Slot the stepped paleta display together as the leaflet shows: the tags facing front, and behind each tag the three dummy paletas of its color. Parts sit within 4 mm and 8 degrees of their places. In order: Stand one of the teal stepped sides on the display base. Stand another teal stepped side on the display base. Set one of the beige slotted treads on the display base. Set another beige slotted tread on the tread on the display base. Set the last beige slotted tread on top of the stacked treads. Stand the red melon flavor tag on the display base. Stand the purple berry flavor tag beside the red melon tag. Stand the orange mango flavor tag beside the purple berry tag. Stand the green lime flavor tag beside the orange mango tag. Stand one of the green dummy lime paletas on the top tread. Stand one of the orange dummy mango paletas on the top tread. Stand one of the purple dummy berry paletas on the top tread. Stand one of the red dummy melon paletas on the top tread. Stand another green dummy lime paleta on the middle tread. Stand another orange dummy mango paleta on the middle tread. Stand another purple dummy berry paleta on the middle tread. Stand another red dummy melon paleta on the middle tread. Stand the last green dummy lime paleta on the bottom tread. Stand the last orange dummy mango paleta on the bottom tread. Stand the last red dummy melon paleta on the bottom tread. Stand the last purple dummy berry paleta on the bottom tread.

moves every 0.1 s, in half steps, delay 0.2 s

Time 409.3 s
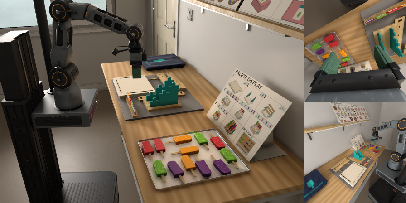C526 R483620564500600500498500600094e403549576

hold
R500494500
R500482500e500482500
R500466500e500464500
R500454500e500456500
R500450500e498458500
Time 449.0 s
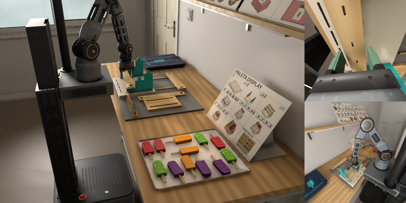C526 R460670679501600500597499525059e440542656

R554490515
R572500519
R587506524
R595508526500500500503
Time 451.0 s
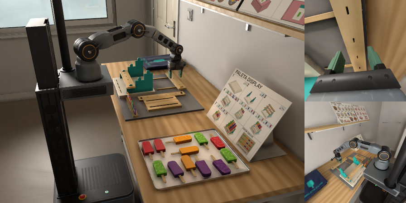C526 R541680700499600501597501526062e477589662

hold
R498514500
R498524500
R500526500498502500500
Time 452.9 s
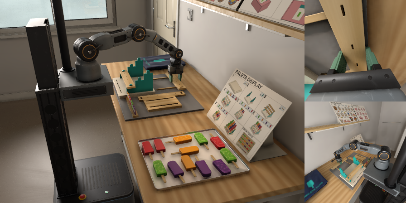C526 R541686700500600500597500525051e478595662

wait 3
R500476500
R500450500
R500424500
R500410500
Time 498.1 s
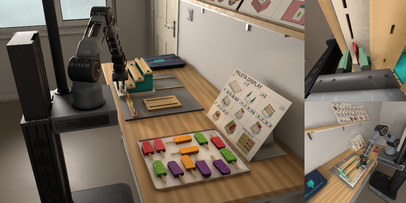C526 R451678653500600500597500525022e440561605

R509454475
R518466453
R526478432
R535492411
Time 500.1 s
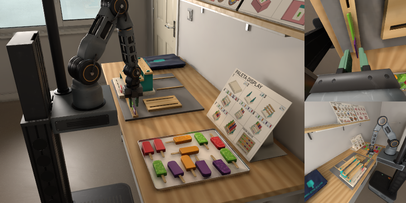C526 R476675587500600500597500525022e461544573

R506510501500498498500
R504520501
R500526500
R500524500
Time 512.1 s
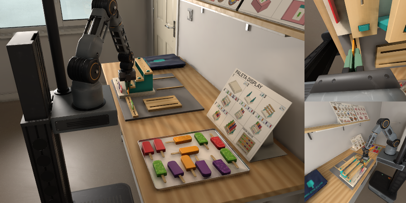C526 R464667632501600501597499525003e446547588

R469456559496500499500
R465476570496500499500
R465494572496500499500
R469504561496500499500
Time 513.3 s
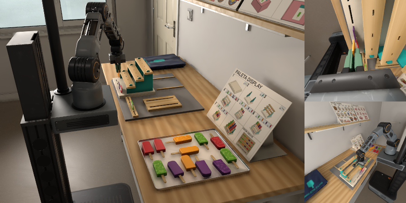C526 R446656667502600493597500525003e436558603

R493560543
R503552525
R508540512
R505520503
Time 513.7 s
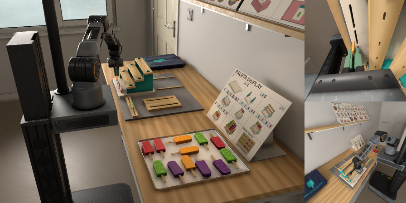C526 R442668681503600491597500525003e434575614

R502506500
hold
hold
hold
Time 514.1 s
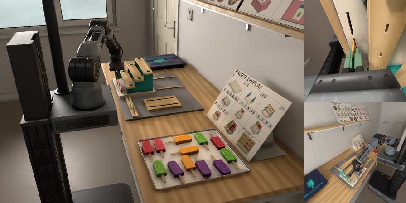C526 R443674682503600491597500525003e434580615

R500502500
R500506500498500500500
R500508500
R500508500
hold
R500504500
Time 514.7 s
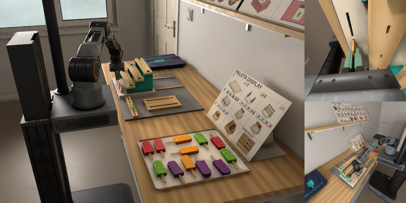C526 R443675682503599490597500525003e434581616

R500502502
R499502504502500500500
R500502502506500501500
R500502500512500502500
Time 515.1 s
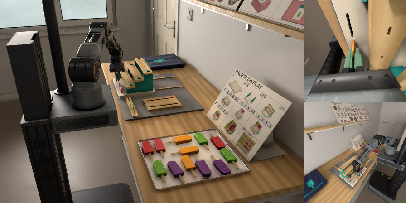C526 R443676683503599490597500525003e434582616

R500502500514500503500
R500502498514500503500
R500506500
R500508500
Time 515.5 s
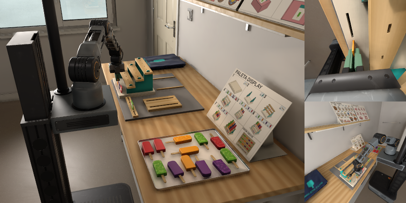C526 R443676682501600498597499525003e435579615

R500510500
R502508500
R502508500
R500506500
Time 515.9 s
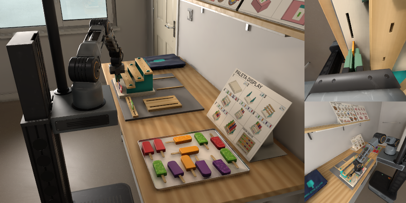C526 R443678682501600500597499525003e435578615

hold
hold
R500500500500500502519
hold
hold
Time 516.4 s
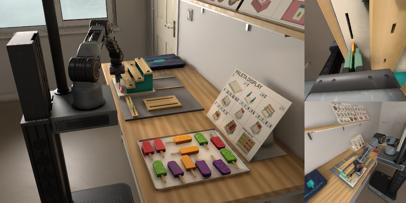C526 R443679682501600500597499525003e435578615

hold
hold
hold
hold
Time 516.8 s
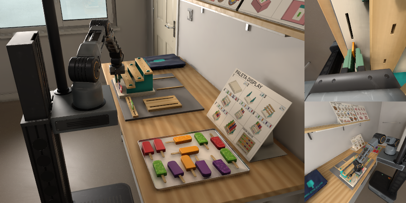C526 R443679682500600500597500525012e435579615

hold
R500496500
R500478500
R500460498
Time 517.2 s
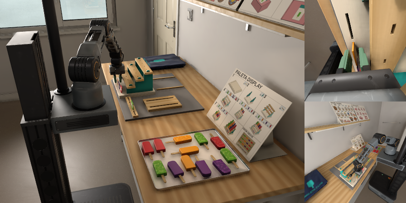C526 R443679682500600500597500525022e435579615

R504450491
R508454479
R515462458
R521472439
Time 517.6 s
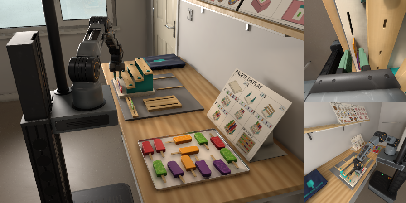C526 R443672681500600500597500525022e435573613

R526482422
R533492409
R535498401
R535500401
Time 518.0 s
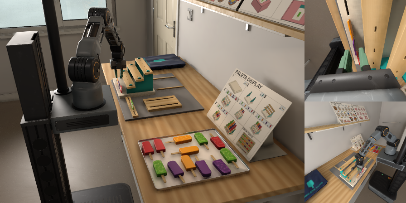C526 R448665668500600500597500525022e437561605

R534500403
R534500403
R535500401
R535500401
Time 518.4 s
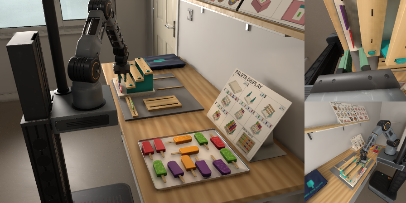C526 R456665647500600500597500525022e441551595

R534500405
R534502403
R534506407
R533512411
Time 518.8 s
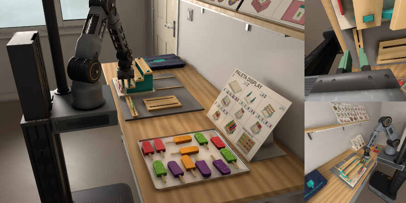C526 R463665625500600500597500525022e446544585

R525522428
R520530445
R513534468
R505532485
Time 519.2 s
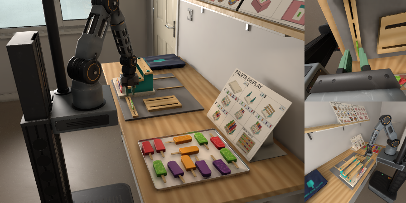C526 R470668606500600500597500525022e451542578

R501520496
hold
hold
hold
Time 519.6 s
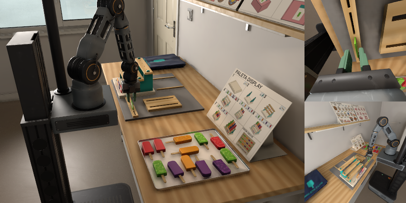C526 R472675602500600500597500525022e456545580

R504506499
R508512500
R506518501
R502524500
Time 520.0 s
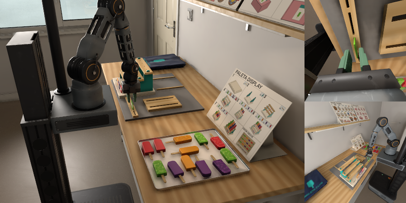C526 R472676601500600500597500525022e456545581

R500526500
R500522500
hold
R498502500
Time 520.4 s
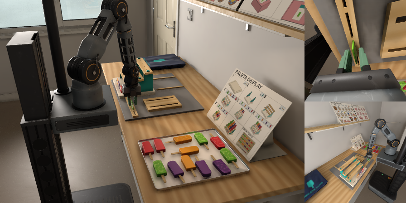C526 R473681602500600500597500525022e459549584

R498500500500498500478
hold
hold
hold
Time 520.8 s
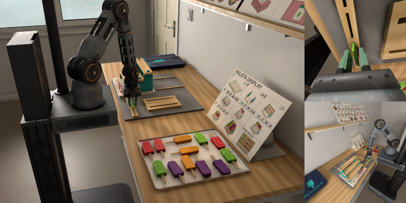C526 R473682602500600500597500526022e460550585

hold
hold
hold
hold
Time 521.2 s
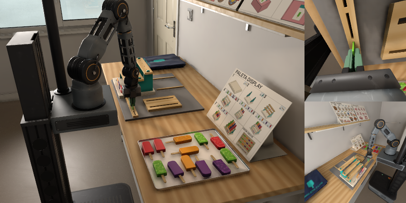C526 R473682602500600500597500526003e460550585

R500480500
R500462500
R496458507
R494462521
R485470544
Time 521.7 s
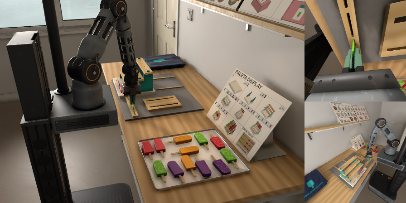C526 R473677602500600500597500526003e457547582

R474474564498500500500
R467478579
R465480589498500500500
R462480592498500500500
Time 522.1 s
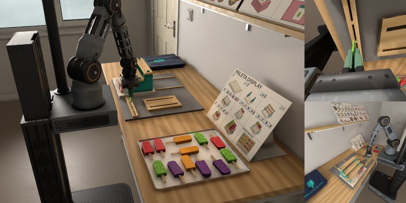C526 R469670610500600499597500526003e451544581

R462480594498500500500
R462480592498502500500
R462482592498502500500
R462480592498500500500
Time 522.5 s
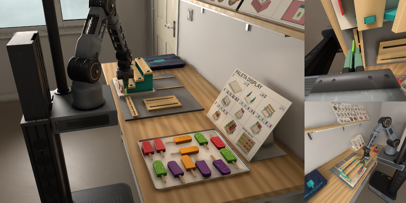C526 R461665631501600497597500526003e444546588

R462480592
R462482592498500500500
R464484593498500500500
R464486595498500500500
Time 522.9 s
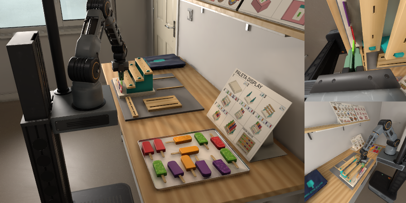C526 R452661651502600495597500525003e439551596

R464490595498500500500
R466500597498500500500
R468510595
R476522587500500500500
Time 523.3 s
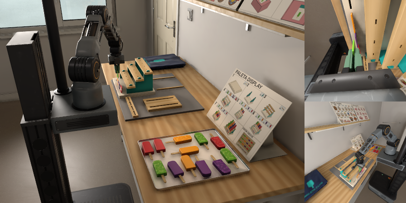C526 R444658672502600492597500525003e435562606

R482534576500500500500
R492550558500500500500
R502558539500500500500
R508552522
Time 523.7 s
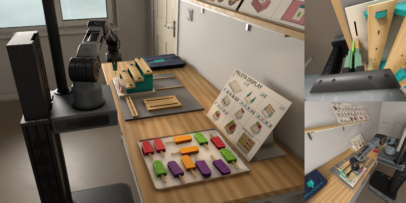C526 R438662691503600491597500525003e432583617

R508540510
R505520503
R502506500
hold
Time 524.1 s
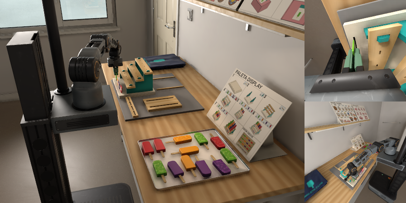C526 R439673697502599490597500525003e432600620

hold
R500502500
R500504498
R500506498
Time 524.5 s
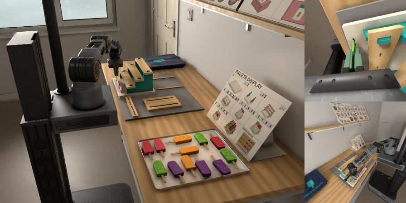C526 R439673697503600491597500525003e432600620

R500506500
R500506500
R500504500
R500502502
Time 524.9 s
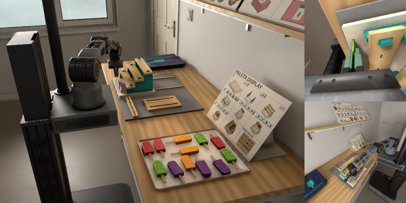C526 R439675697503600491597500525003e432601621

R499502504
R499502504502500500500
R500502500508500502500
R500502498514500503500
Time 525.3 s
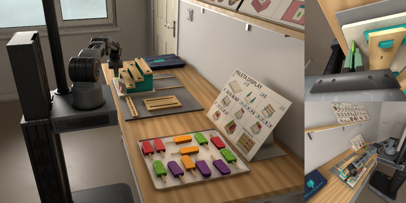C526 R439676697503600491597500525003e432603621

R500502498514500503500
R500504498510500502500
R500506498
R500508498
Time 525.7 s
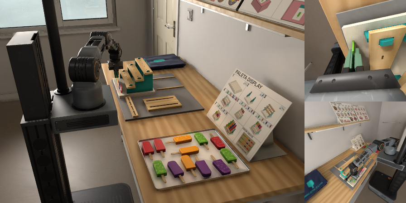C526 R439676697501600499597499525003e433595620

R502510498
R502508500
R500506500
hold
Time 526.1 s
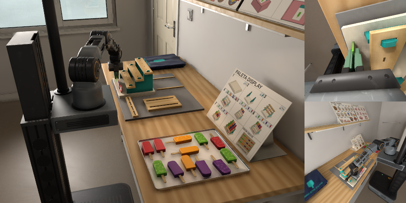C526 R439678696501600500597499525003e433594620

hold
hold
R500500500500500500519
hold
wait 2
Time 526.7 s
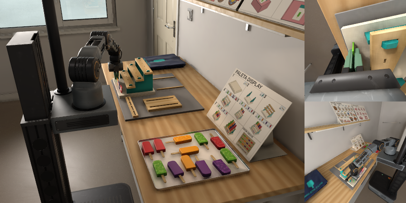C526 R439679696501600500597499525003e433594620

hold
hold
R500488498
R500466498
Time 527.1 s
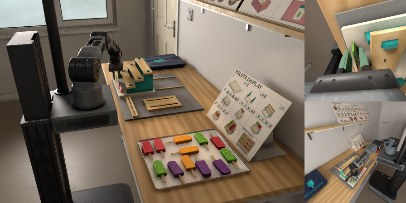C526 R439679697501600500597499525022e433594620

R502436498
R505414495
R515398489
R525396477
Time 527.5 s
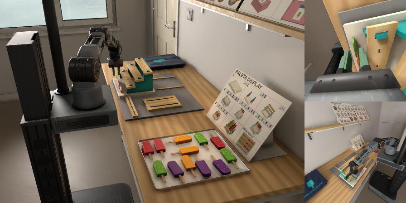C526 R440669696501600500597499525022e433589619

R538406463498500500527
R549420451496500499500
R562440437496500499500
R577456424494500499500
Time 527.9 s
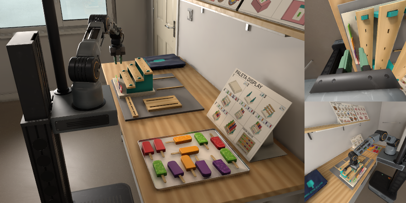C526 R446648690501600500597499525022e435572612

R587474414494500499500
R590492410494500499500
R591506409494498499500
R591516407494498499500
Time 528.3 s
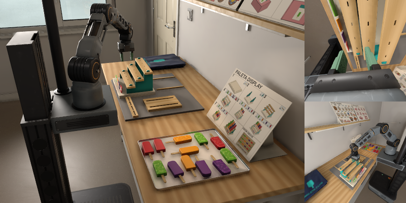C526 R463639673502600497597499525049e441557601

R589520404494500499500
R584520403494500499500
R576520397494500499500
R569522392
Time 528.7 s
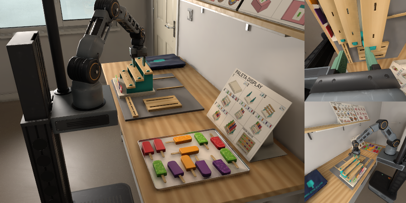C526 R483643652502600493597500526049e449550592

R560520388496500499500
R553520382494500499500
R547520381495500497500
R539518379495500497500
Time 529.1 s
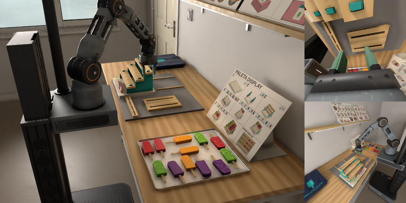C526 R498647628502599490597500526049e456546582

R533518378494500499500
R528518375
R523518372496500499500
R518516373494500499500
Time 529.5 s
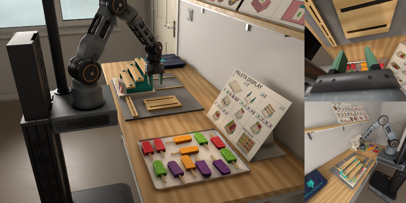C526 R506652601504599486597500526049e459542571

R514516374
R508516371496500497500
R505516370496500497500
R500514373494500499500
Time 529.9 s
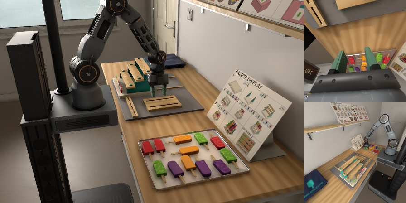C526 R510656572504599484597500526049e462539560

R498514373
R498514373496500499500
R498514373496498497500
R496516371494500499500
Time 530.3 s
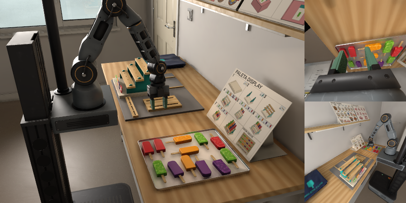C526 R509659544505598482597500526049e463538549

R496516371494500499500
R496514371
R496516371496500499500
R496520371494500499500
